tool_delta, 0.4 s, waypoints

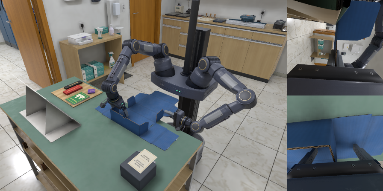R -150 752 1008, 20 95 24, -76 0 65, 110. L 151 764 1014, -76 0 65, -2 -100 -3, 2. Base. Camera 770, 0 53 85, 100 0 0

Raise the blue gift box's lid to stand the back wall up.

R498500507500496499500 L502520500500500482498 B500500500
